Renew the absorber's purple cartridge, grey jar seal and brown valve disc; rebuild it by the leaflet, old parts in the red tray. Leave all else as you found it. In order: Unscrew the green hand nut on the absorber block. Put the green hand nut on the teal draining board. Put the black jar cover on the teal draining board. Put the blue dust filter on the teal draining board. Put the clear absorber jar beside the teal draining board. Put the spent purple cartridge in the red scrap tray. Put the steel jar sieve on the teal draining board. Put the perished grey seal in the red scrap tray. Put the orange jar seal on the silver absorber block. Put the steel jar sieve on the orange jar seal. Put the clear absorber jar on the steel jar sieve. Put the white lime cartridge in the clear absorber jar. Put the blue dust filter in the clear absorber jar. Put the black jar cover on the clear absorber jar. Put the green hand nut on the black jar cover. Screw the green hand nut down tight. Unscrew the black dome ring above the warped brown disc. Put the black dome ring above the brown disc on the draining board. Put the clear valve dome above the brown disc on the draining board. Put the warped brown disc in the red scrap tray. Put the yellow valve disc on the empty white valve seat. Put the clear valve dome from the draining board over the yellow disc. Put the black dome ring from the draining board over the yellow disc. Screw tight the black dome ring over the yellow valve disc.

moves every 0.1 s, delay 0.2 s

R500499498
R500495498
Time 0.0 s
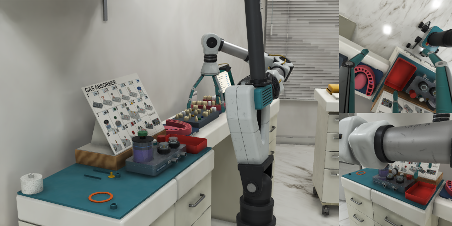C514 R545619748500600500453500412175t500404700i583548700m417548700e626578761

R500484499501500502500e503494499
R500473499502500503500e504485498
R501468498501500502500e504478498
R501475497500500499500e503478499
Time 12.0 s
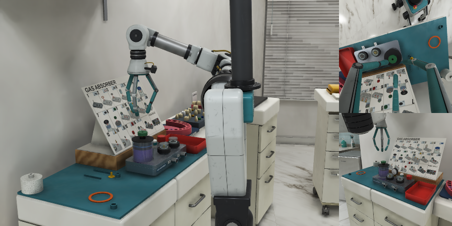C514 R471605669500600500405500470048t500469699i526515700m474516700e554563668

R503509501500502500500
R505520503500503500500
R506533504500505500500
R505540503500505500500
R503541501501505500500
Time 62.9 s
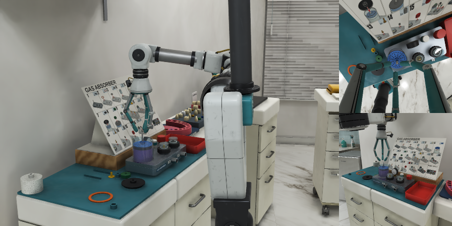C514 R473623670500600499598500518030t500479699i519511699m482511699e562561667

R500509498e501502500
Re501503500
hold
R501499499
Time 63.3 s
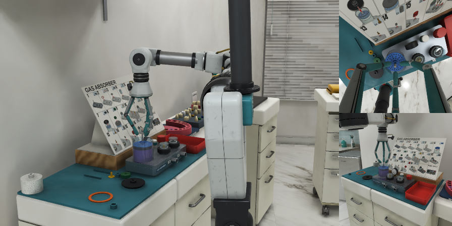C514 R473627671500600500599500516030t500479699i519511699m482511699e562561667

hold
hold
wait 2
R501508498
R501516498t500502500i498499500m502499500
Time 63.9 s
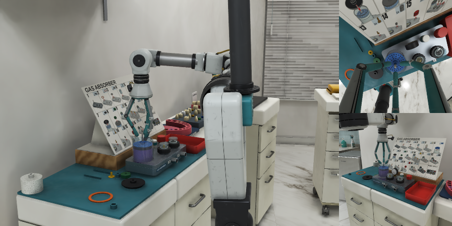C514 R473628671500600500599500516030t500479699i519511699m482511699e562561667

R501520498t500504500i496498500m504498500
R500516499t500504500
R501509499t500504500i496498500m504497500
R501503499t500504500i496498500m504497500
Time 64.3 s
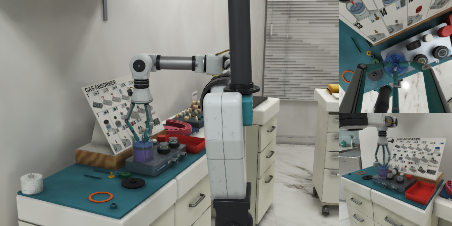C514 R473633671500600500599500516024t500482699i516509699m484509699e562561667

Rt500504500i496498500m504497500
Rt500499500i496497500m501500500
Rt500503499i496497498m504498498
Rt500508497i490494496m511494496
R500499498t500511496i489494495m513493495
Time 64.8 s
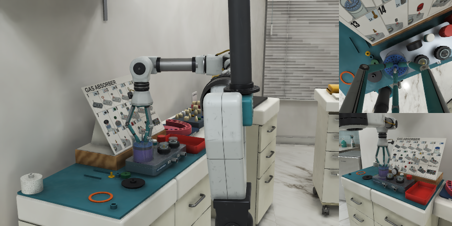C514 R473635671500600500599500516017t500485700i513508700m487507700e563561666

Rt500509497
R499499497m512492496
Ri489495496
R500499498
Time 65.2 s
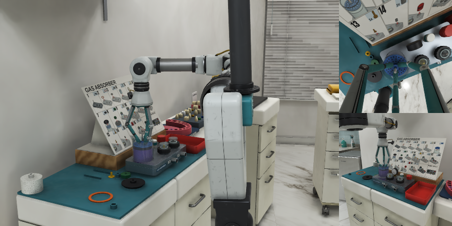C514 R473635671500600500599500516014t500487698i512506699m488507699e563561667

Ri487494496m512491495
Rt500510497i486493495m514490494
Rt500511497i484492494m516489493
R500492498t500512496i483492493
R500479498
R500466498
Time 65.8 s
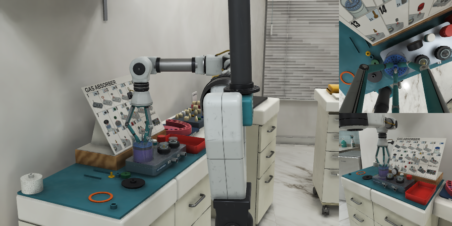C514 R473635671500600500599500516014t500487698i512506699m489507699e562561667

R501458498m517488492
R498462495500501500500
R492471490500504500500
R484487482500506499500
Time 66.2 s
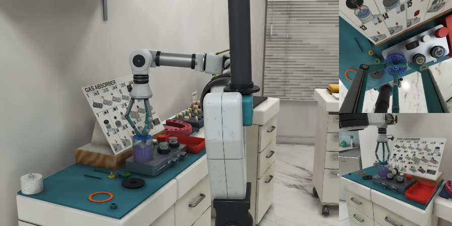C514 R473626671500600500599500516014t500487698i511507699m488507699e562561667

R477501475500508499500
R471513468500508499500
R468521465500508500500e464527502
R467528463500508500500e464527500
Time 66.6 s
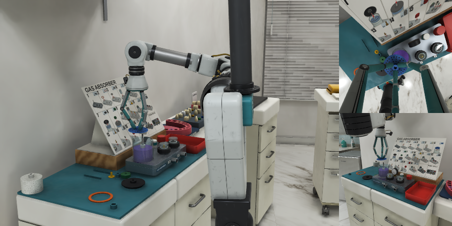C514 R468620666500600500600500509014t500487698i511507699m488506699e555567668

R467532464500508500500e468525499
R469536465501508501500e469525497
R471538468501508501500
R474540471500508501500
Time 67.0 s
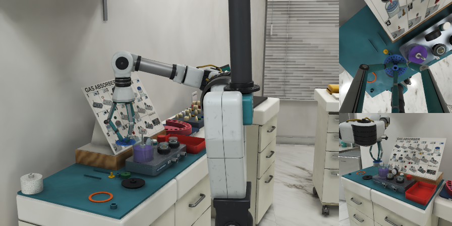C514 R456629653501600499600499499014t500487698i511507699m488506699e541578668

R478541474500508500500
R483540480500508500500
R488537485500508500500
R493531490500508501500i484493494m518489492
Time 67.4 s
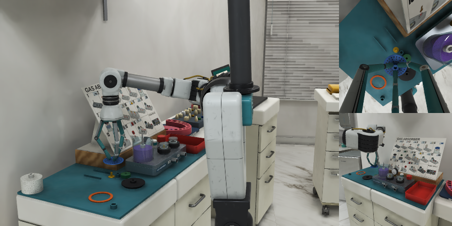C514 R446644643500600500599500489014t500487698i511507699m488506699e531587666

R497526494500508501500
R499520497500506501500
R500514498
R500509499
